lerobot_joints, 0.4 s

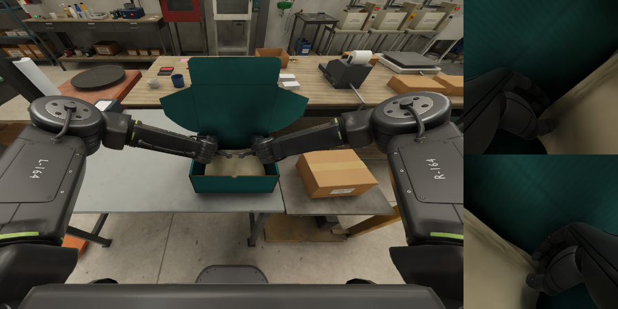R joints 98 26 -129 103 -152 56 -69, 583 -97 65, 21 0 -98, 98 0 21, 18, tips 13 24 104, 20 55 105, 5 55 105, -8 34 56, -18 33 50. L joints 95 24 -126 101 30 -60 110, 581 75 65, 21 0 -98, -98 -1 -21, 18, tips 13 -24 105, 20 -55 106, 5 -55 105, -9 -34 55, -18 -33 50. Torso joints 762. Base. Head 0 50. Camera 132 0 577, 64 0 -77, 0 -100 0
{"right_j1.pos": 97.8, "right_j2.pos": 26.4, "right_j3.pos": -129.3, "right_j4.pos": 102.6, "right_j5.pos": -151.8, "right_j6.pos": 56.2, "right_j7.pos": -68.6, "right_grip.pos": 23, "right_thumb_x.pos": 12.6, "right_thumb_y.pos": 23.7, "right_thumb_z.pos": 104.2, "right_index_x.pos": 19.6, "right_index_y.pos": 54.6, "right_index_z.pos": 105.1, "right_middle_x.pos": 5.2, "right_middle_y.pos": 54.7, "right_middle_z.pos": 105.0, "right_ring_x.pos": -8.3, "right_ring_y.pos": 34.0, "right_ring_z.pos": 55.7, "right_little_x.pos": -17.7, "right_little_y.pos": 33.2, "right_little_z.pos": 50.0, "left_j1.pos": 95.3, "left_j2.pos": 24.1, "left_j3.pos": -125.6, "left_j4.pos": 101.2, "left_j5.pos": 29.6, "left_j6.pos": -59.5, "left_j7.pos": 109.9, "left_grip.pos": 23, "left_thumb_x.pos": 12.8, "left_thumb_y.pos": -24.0, "left_thumb_z.pos": 104.6, "left_index_x.pos": 20.1, "left_index_y.pos": -54.9, "left_index_z.pos": 105.5, "left_middle_x.pos": 5.1, "left_middle_y.pos": -54.8, "left_middle_z.pos": 105.1, "left_ring_x.pos": -8.7, "left_ring_y.pos": -33.7, "left_ring_z.pos": 55.2, "left_little_x.pos": -18.2, "left_little_y.pos": -32.5, "left_little_z.pos": 50.4, "t1.pos": 761.7, "forward.pos": 0.0, "left.pos": 0.0, "turn_left.pos": 0.0, "pan.pos": 0.0, "tilt.pos": 49.9}

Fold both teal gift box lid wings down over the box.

{"right_j1.pos": 103.3, "right_j2.pos": 28.3, "right_j3.pos": -128.5, "right_j4.pos": 107.6, "right_j5.pos": -144.8, "right_j6.pos": 57.2, "right_j7.pos": -72.2, "right_grip.pos": 23, "right_thumb_x.pos": 12.5, "right_thumb_y.pos": 23.8, "right_thumb_z.pos": 104.2, "right_index_x.pos": 19.6, "right_index_y.pos": 54.5, "right_index_z.pos": 105.1, "right_middle_x.pos": 5.2, "right_middle_y.pos": 55.2, "right_middle_z.pos": 104.9, "right_ring_x.pos": -8.3, "right_ring_y.pos": 34.0, "right_ring_z.pos": 55.7, "right_little_x.pos": -18.3, "right_little_y.pos": 33.2, "right_little_z.pos": 49.3, "left_j1.pos": 100.4, "left_j2.pos": 25.9, "left_j3.pos": -124.3, "left_j4.pos": 106.2, "left_j5.pos": 36.4, "left_j6.pos": -61.0, "left_j7.pos": 106.6, "left_grip.pos": 23, "left_thumb_x.pos": 12.9, "left_thumb_y.pos": -23.7, "left_thumb_z.pos": 104.4, "left_index_x.pos": 19.5, "left_index_y.pos": -55.0, "left_index_z.pos": 105.5, "left_middle_x.pos": 5.1, "left_middle_y.pos": -54.9, "left_middle_z.pos": 105.2, "left_ring_x.pos": -8.7, "left_ring_y.pos": -33.7, "left_ring_z.pos": 55.3, "left_little_x.pos": -18.0, "left_little_y.pos": -32.5, "left_little_z.pos": 50.5, "t1.pos": 762.0, "forward.pos": 0.0, "left.pos": -0.1, "turn_left.pos": 0.0, "pan.pos": 0.2, "tilt.pos": 50.0}
